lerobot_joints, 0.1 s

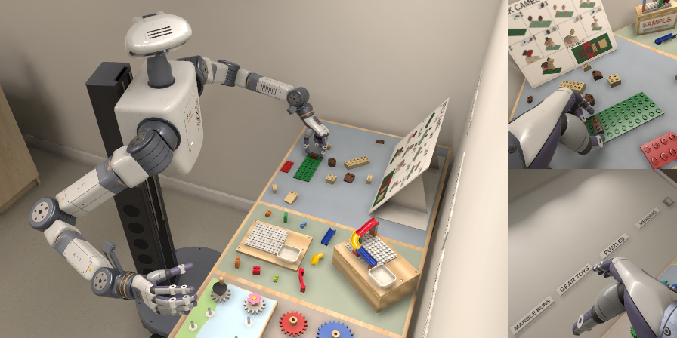R joints -61 17 65 123 7 25 130, 254 -555 328, 93 35 9, 30 -87 39, 96, tips 15 -12 123, 21 106 124, 4 106 125, -13 107 122, -28 104 102. L joints 12 61 -25 102 77 -47 2, 501 306 37, -9 -30 -95, -94 33 -1, 26, tips 15 -18 124, 15 -76 125, 6 -44 74, -10 -41 64, -22 -39 58. Torso joints 673. Base. Camera 529 -1186 1206, -14 75 -64, 99 15 -4
{"right_j1.pos": -61.2, "right_j2.pos": 16.6, "right_j3.pos": 65.4, "right_j4.pos": 122.9, "right_j5.pos": 6.6, "right_j6.pos": 25.0, "right_j7.pos": 130.1, "right_grip.pos": 100, "right_thumb_x.pos": 14.9, "right_thumb_y.pos": -12.0, "right_thumb_z.pos": 123.1, "right_index_x.pos": 21.1, "right_index_y.pos": 105.6, "right_index_z.pos": 124.2, "right_middle_x.pos": 3.9, "right_middle_y.pos": 106.3, "right_middle_z.pos": 125.3, "right_ring_x.pos": -12.5, "right_ring_y.pos": 106.7, "right_ring_z.pos": 121.6, "right_little_x.pos": -28.1, "right_little_y.pos": 104.4, "right_little_z.pos": 102.2, "left_j1.pos": 12.2, "left_j2.pos": 61.1, "left_j3.pos": -25.1, "left_j4.pos": 101.9, "left_j5.pos": 77.2, "left_j6.pos": -47.4, "left_j7.pos": 2.0, "left_grip.pos": 28, "left_thumb_x.pos": 14.9, "left_thumb_y.pos": -18.1, "left_thumb_z.pos": 124.1, "left_index_x.pos": 14.8, "left_index_y.pos": -75.5, "left_index_z.pos": 125.1, "left_middle_x.pos": 6.4, "left_middle_y.pos": -43.7, "left_middle_z.pos": 73.8, "left_ring_x.pos": -9.8, "left_ring_y.pos": -40.5, "left_ring_z.pos": 64.5, "left_little_x.pos": -21.9, "left_little_y.pos": -39.4, "left_little_z.pos": 57.6, "t1.pos": 672.8, "forward.pos": 0.0, "left.pos": 0.0, "turn_left.pos": 0.0}

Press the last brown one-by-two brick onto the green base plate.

{"right_j1.pos": -61.2, "right_j2.pos": 16.5, "right_j3.pos": 65.4, "right_j4.pos": 123.0, "right_j5.pos": 6.6, "right_j6.pos": 25.0, "right_j7.pos": 130.1, "right_grip.pos": 100, "right_thumb_x.pos": 14.9, "right_thumb_y.pos": -12.0, "right_thumb_z.pos": 123.1, "right_index_x.pos": 21.1, "right_index_y.pos": 105.6, "right_index_z.pos": 124.3, "right_middle_x.pos": 3.9, "right_middle_y.pos": 106.3, "right_middle_z.pos": 125.3, "right_ring_x.pos": -12.6, "right_ring_y.pos": 106.7, "right_ring_z.pos": 121.6, "right_little_x.pos": -28.1, "right_little_y.pos": 104.3, "right_little_z.pos": 102.2, "left_j1.pos": 14.1, "left_j2.pos": 64.0, "left_j3.pos": -24.4, "left_j4.pos": 103.4, "left_j5.pos": 79.0, "left_j6.pos": -50.3, "left_j7.pos": -1.9, "left_grip.pos": 29, "left_thumb_x.pos": 14.9, "left_thumb_y.pos": -17.4, "left_thumb_z.pos": 124.1, "left_index_x.pos": 14.7, "left_index_y.pos": -75.7, "left_index_z.pos": 125.0, "left_middle_x.pos": 5.8, "left_middle_y.pos": -43.3, "left_middle_z.pos": 73.4, "left_ring_x.pos": -9.8, "left_ring_y.pos": -40.6, "left_ring_z.pos": 66.5, "left_little_x.pos": -20.9, "left_little_y.pos": -39.4, "left_little_z.pos": 59.6, "t1.pos": 672.8, "forward.pos": 0.0, "left.pos": 0.0, "turn_left.pos": 0.0}
